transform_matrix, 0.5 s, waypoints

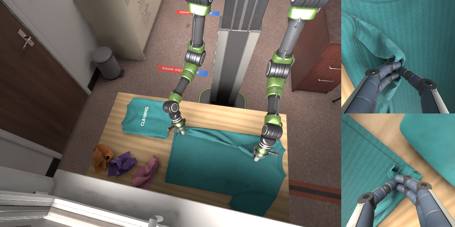R 505 -278 815, 0 0 -100, -71 -70 0, 0, tips 0 -10 145, 12 1 145, -12 2 147. L 587 195 825, 0 0 -100, 97 -23 0, 0, tips 0 7 145, 12 -2 146, -12 -3 146. Base. Camera 950 -108 2022, -41 -19 -89, -21 97 -11
right matrix: 0.704 -0.710 0.002 0.505 -0.710 -0.704 0.002 -0.278 0.000 -0.003 -1.000 0.815; gripper: 0.000; thumb: 0.000 -0.010 0.145; index: 0.012 0.001 0.145; middle: -0.012 0.002 0.147
left matrix: 0.232 0.973 -0.001 0.587 0.973 -0.232 -0.005 0.195 -0.005 0.000 -1.000 0.825; gripper: 0.000; thumb: 0.000 0.007 0.145; index: 0.012 -0.002 0.146; middle: -0.012 -0.003 0.146
base: 0.000 0.000 0.000

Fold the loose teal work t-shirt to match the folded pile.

right matrix: 0.704 -0.710 0.005 0.511 -0.710 -0.704 0.000 -0.277 0.003 -0.003 -1.000 0.809; thumb: 0.000 0.020 0.126; index: 0.012 -0.019 0.133; middle: -0.012 -0.023 0.132
left matrix: 0.232 0.973 -0.003 0.602 0.973 -0.232 0.003 0.194 0.002 -0.003 -1.000 0.809; thumb: 0.000 -0.022 0.126; index: 0.012 0.022 0.132; middle: -0.012 0.019 0.133
